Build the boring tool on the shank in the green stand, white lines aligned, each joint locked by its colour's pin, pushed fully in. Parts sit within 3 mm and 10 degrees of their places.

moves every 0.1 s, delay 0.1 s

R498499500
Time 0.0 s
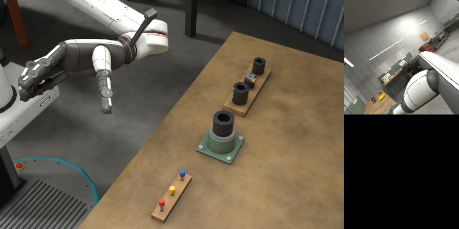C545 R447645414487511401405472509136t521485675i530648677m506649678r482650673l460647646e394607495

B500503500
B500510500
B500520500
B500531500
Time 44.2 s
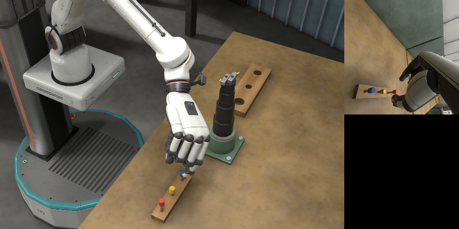C545 R502731435465586462558489420027t521532677i522599678m509562605r486557593l469556584e432649555

R490518481495493516500t501500500i500499500m500499500r500500501l501500500
R493512488496495511500t501509499i501494499m500500499r500500499l501500499
R495507492497497507500t500497502i499508502m500500502r500500502l500500501
R498502497t499498501l500500501
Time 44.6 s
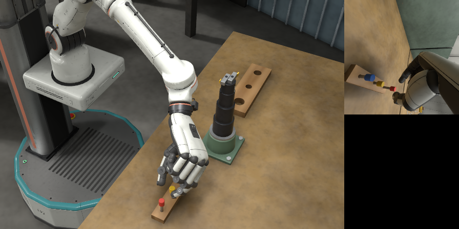C545 R497739425449572452568499427017t522538676i522591677m509561604r486557593l470556584e437655549

Rt499496501
hold
hold
R498502500
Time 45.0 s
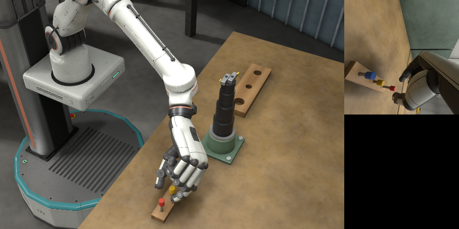C545 R497739424448570451569500427021t521536677i522596678m509562606r486557594l470556585e437655548

R497505498
R494509496
R493511495
R493510495500499500500
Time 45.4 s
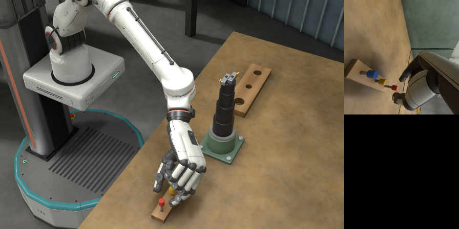C545 R495743422448570451569500427021t521536677i522596678m509562606r486557594l470556585e437656546

R494508496t500505500i500497500
R496505498t500510500i500491500
R498502499t500513500i501487500
Rt500512500i501487500
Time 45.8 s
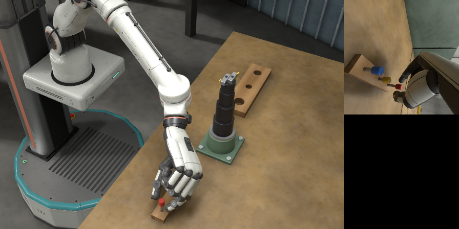C545 R493746420448570450569500428008t521546677i522588679m509562605r486557594l470556585e437657545

R499499500t500504499i500495499m500500499r500500499l500500499
Rt501508497i501492497m500500496r499500496l500500497
Rt501513495i502487495m500499495l501500496
Rm500500495r500500496l501501496
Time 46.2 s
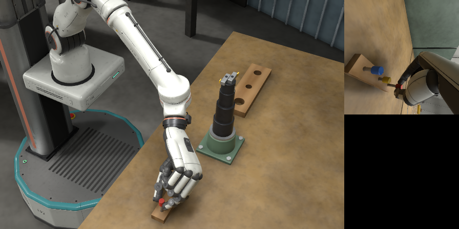C545 R493746420448570450569500428000t522550676i522583678m509562602r486557590l470556582e437657545

Rm500500495r500500496l501501496
Rm500500496r500501496
Rm500500496r500501496l500501497
R499498501m500500496r500501496l500501497
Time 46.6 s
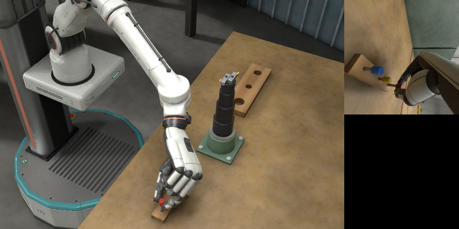C545 R493746420448570450569500428000t522551676i522583678m509562597r486558586l470557578e437657545

R499496501
R500492501m500500496r500501496l500501497
R502485503499501498500
R505479506499502494500m500501496r499501497l500501498
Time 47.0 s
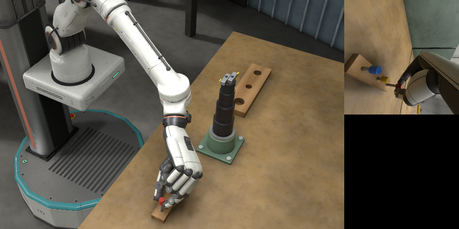C545 R494743421449570450569499428000t522551676i522583678m509562592r486559581l469558574e437656546

R509474510499503489500
R512472514499504484500m500501498r499502499l500501499
R513475519499506480500
R514478524499508477500
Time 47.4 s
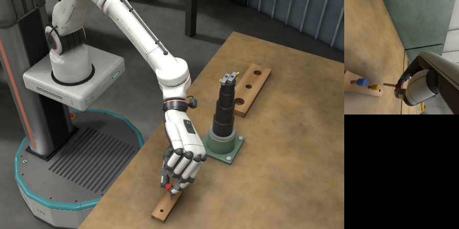C545 R499733427463579452562483424001t521551676i522583678m509564589r485560580l468560572e432651553

R512483529501510476500
R509487532502511476500
R505492533503512478500
R502495534504513478500
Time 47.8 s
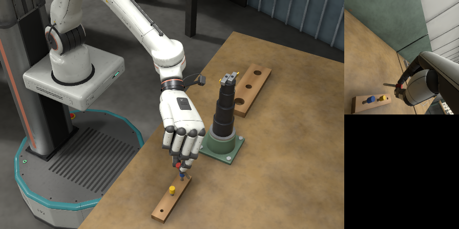C545 R505728438484589457543467416001t521551676i522583678m510564589r485560580l468560572e427646560

R500497536504514477500
R498498537505515477500
R497500537506515478500
R496501538506516478500
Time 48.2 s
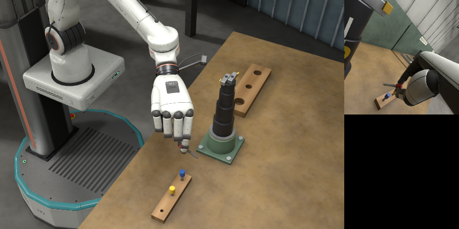C545 R506726455508593463511463408001t521551676i522583678m510564589r485560580l468560572e420641570

R496503539506517477500
R497504539507516477500
R499505538507514478500
R502506539507514478500
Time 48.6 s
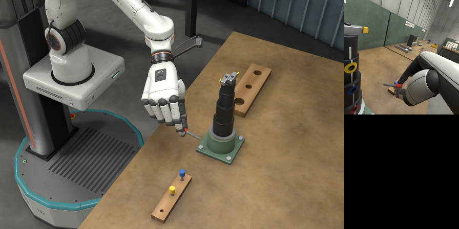C545 R507727474535587466473475407001t521551676i522583678m510564589r485560580l468560572e411638580

R505508540506512479500
R508509537506509481500
R510509533506506484500
R510508526504503488500
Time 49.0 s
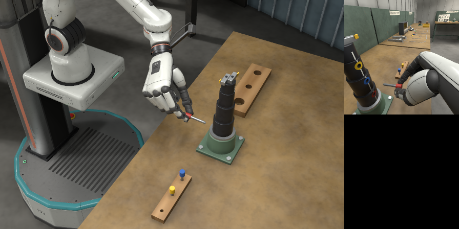C545 R510730488553577466455492411001t521551676i522583678m510564589r485560580l468560572e407637584

R508506519503502492500
R505504512503500496500
R502502505
R500500501
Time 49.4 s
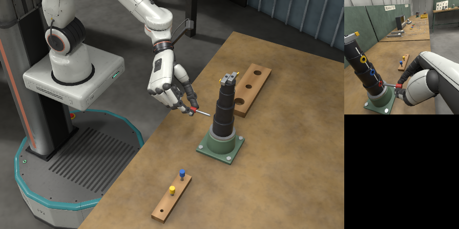C545 R514732496560572467452500412001t521551676i522583678m510564589r485560580l468560572e406637585

R499500500500500500500
hold
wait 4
R500500499
hold
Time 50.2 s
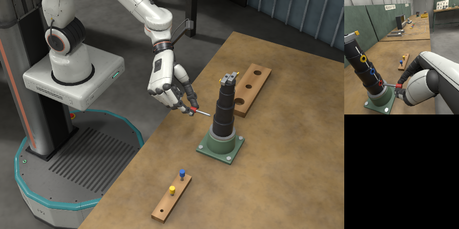C545 R514732496560573467452500412001t521551676i522583678m510564589r485560580l468560572e406637585

hold
hold
R501499500500501499500
R503499499500502499500
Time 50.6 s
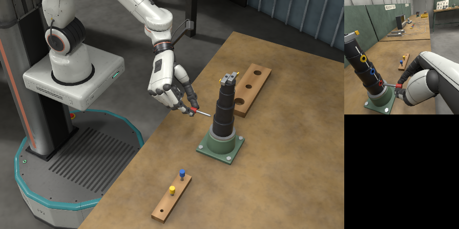C545 R514732496560572467452500412001t521551676i522583678m510564589r485560580l468560572e406637585

R505499497500502500500
R506499496500502500500
R507500496
R508500496
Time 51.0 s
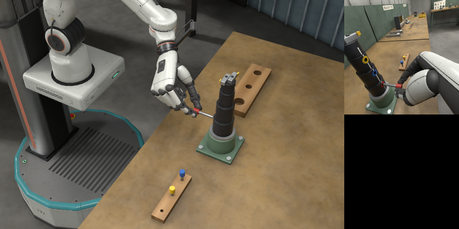C545 R517732494560572465449500414001t521551676i522583678m510564589r485560580l468560572e410638583

R509499495
R510499495
R511499494
R511500494
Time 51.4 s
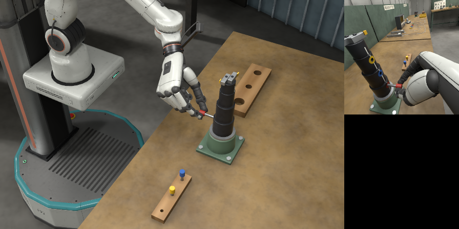C545 R522733492560572465449500414001t521551676i522583678m510564589r485560580l468560572e415638581

R510499494
R509499494
R508499495
R506499496
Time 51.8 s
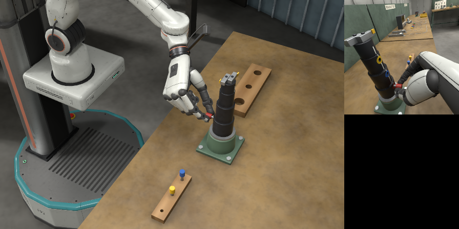C545 R526733489560572465449500414001t521551676i522583678m510564589r485560580l468560572e418639579

R504499498
R502498499499500499500
hold
R501499499
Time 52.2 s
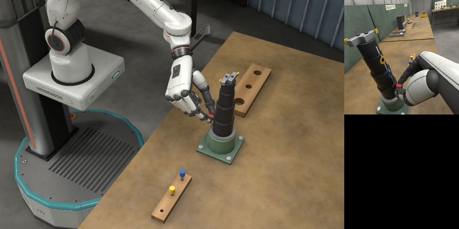C545 R527732489560572465449500414001t520551676i522583678m510564589r485560580l468560572e420640579

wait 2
R500499500500500500500t501505499i501493498
Rt500501500i500499500
Rt500499500i500501500
R500499500t500499500i500502500
Rt500498500i500502500
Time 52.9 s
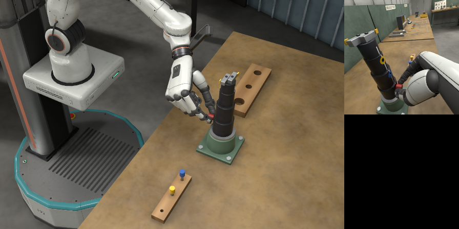C545 R527732488560572465449500414003t520549676i522584678m510564589r485560580l468560572e420640579

Rt500497500i499503500
Rt501491500i499508500m500499506r500500504l501497503
Rt501498500i499502500r500498505l500498504
R498499501t501495500i499505500m500496507r501496506l501497508
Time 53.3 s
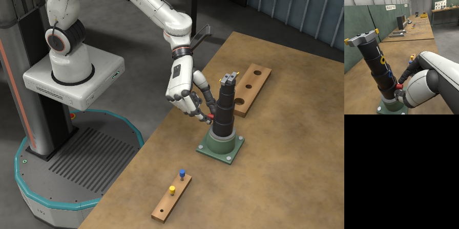C545 R528732488560572465449500414013t520543676i522591678m510563594r485560583l469557575e420640579

R496498502t501491501i500508500m499499508r500498508l501499505
R492496504t501485501i500514500
R487495505500499502500m499502505r500501505l501500502
R484496506500497505500t500494500m500500503r500500503l501500502
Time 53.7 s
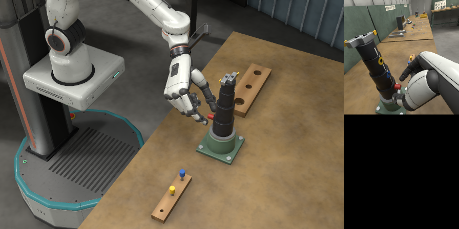C545 R524731490559573465450499414031t521530677i522603678m509562602r486557591l469556581e417639580

R484497504499495508500m500500503r500500503l500500502
R485499501498492512500l500500502
R487500497498490516500
R490502492498489519500l501499502
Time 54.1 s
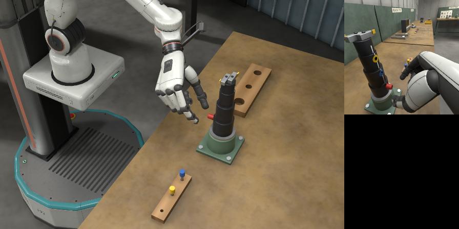C545 R518731491552580468459491409033t521529677i521605678m509561605r486557594l469556583e412638582

R495502487498488520500
R497502483497487519500
R498503480497487519500
R499502478497487519500
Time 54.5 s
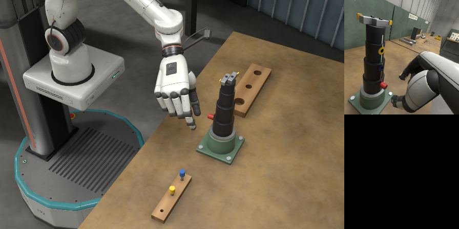C545 R515733484529592474485477404033t521528677i521605678m509561605r486557594l470555585e415639579

R500502478497487519500
R499501477496487518500
R499501476496486518500t500503500i500497500
R498501477497486518500t500506500i500494500
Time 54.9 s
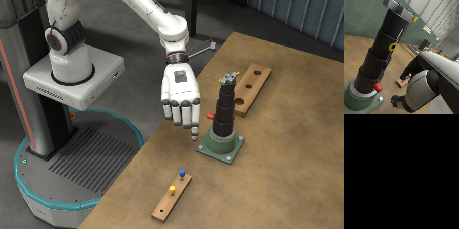C545 R514735473507596473512472405033t521529677i522604678m509561605r486557594l470555585e421641574

R498501477497486518500t500506500
R498502478496485518500t500505500i500494500
R498502479496484518500t500505500i500494500
R497503481497484518500t500502499i500497499
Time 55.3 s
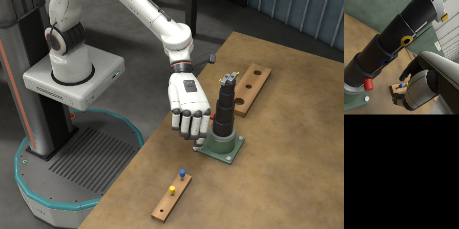C545 R513736464488594469538475411023t521536677i522598678m509561605r486557594l470555585e425642570

R497505482497484519500t500507498i500493498m500500498r500500497l500501498
R498507483496483520500t500501500i500498500m500500501r500500499l501500500
R499508485496483520500t500505499i500494499m500500499r500500498l501500499
R498508487497485517500t501508498i501491498m500500496r500500496l501501496
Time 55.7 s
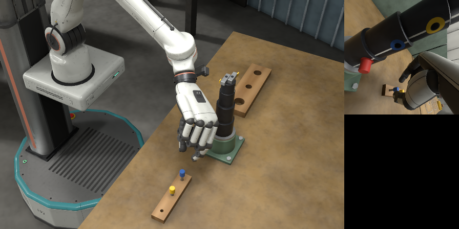C545 R511738456470586460565487425016t522540676i522593678m509561604r486557593l470555584e429645564

R498507489497488514500t500498501i499502501m500501501r500500501l500500501
R498505493498491510500
R499503496498494507500i499506501l500500503
R499501499l500500501
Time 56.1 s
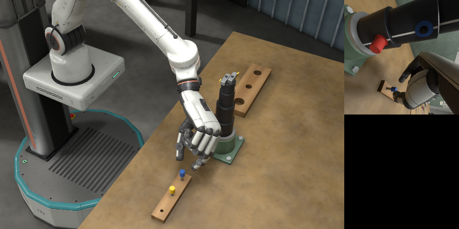C545 R510741451461578451578500437017t522540677i522594678m509562605r486557593l470555584e433648561

hold
R499499501500500500500
hold
hold
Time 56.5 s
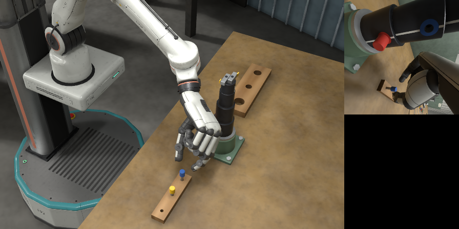C545 R510741451460576450579500438018t521539677i522594678m509562605r486557594l469555585e433648561

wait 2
R498502499
R497505497
R494509494
R493511493
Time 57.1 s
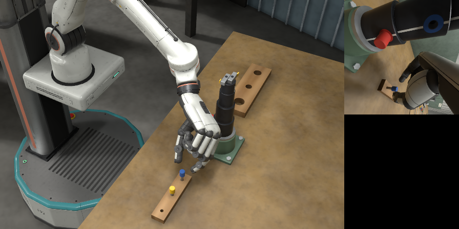C545 R509744449460576450578501438018t521539677i522594678m509562605r486557594l469555585e434648560

R493510494
R495507495t500504500i500498500
R496504496t500510500i500493501
R497503498t500513500i501489501
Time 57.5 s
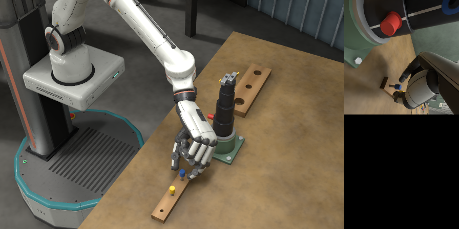C545 R507747447460577450578501438016t521541677i522593678m509562605r486557594l469555585e434649558

Rt500506500i501488500
Rt500505499
Rt500504498i500495498l501500499
Rt501510497i501492497m500500496r500500496l501501497
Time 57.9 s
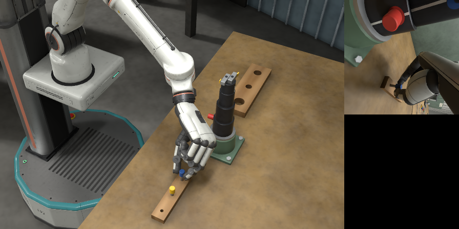C545 R507748447460577450578500438002t521549677i523583679m509562605r486557594l469555585e434649558

Rt501515495i502487495l501501496
Rm500500495r500500496l501501496
Ri502487496m500500495r500500496l501501496
Rr500500496
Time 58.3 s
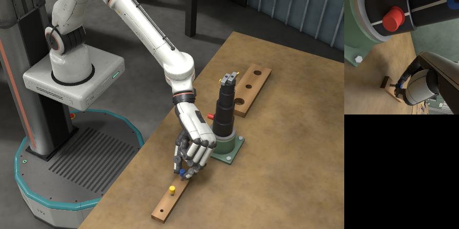C545 R507748447460577450578500438000t521551676i522582678m509563600r486557589l470557580e434649558

Rt501513496m500500496r500501496l500501497
Rm500500496r500501496l500501497
hold
R499499501m500500496r499501496l500501497
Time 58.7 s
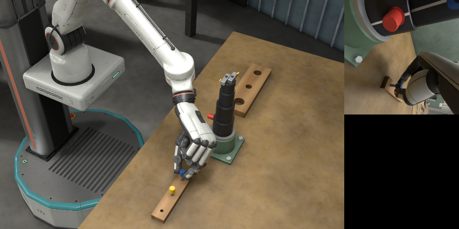C545 R507748447460577450578500438000t521551676i522582678m509563595r486558584l470558576e434649558

hold
Rm500500496r500501497l500501497
Rm500501496r500502498
hold
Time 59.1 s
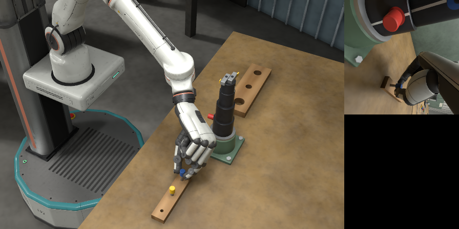C545 R507748447460577450578500438001t522551676i522582678m509564590r486559580l469559572e434649558

R499497501
R499494501
R500489502500501498500
R500484504501502496500
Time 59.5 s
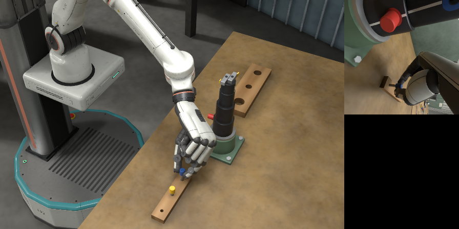C545 R507747447460577450578500438001t522551676i522582678m509564589r486560579l469559572e434649558

R499480507501505494500
R499478511501509490500
R500479515502512485500
R499481518502515481500
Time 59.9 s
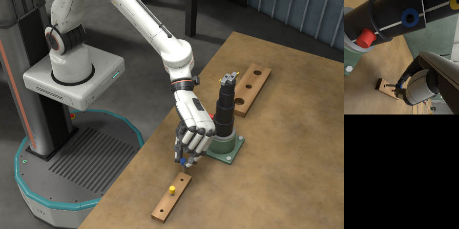C545 R507737452467584456569489428001t521551676i522582678m509564589r486560579l469559572e429645563

R498484520502518479500
R498486522503518478500
R499488522503518478500
R498489521502518477500
